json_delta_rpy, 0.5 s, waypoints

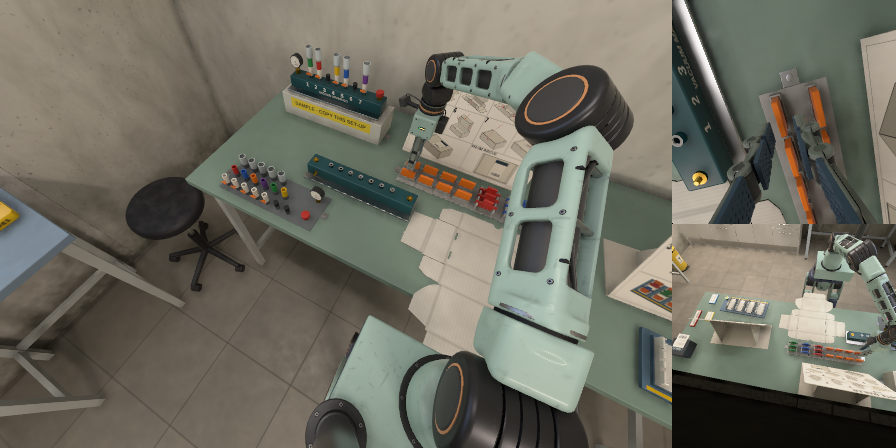R 628 242 88, -1 -1 -100, 100 -1 -1, 24. Base. Camera -21 168 701, 45 25 -86, 48 -88 0

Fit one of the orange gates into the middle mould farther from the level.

{"arm": {"position": {"x": -5.3, "y": 1.3, "z": -39.5}, "rotation": {"roll": 0.0, "pitch": -0.1, "yaw": -0.1}}, "base": {"forward": 0.0, "left": 0.1, "turn_left": 0.0}}
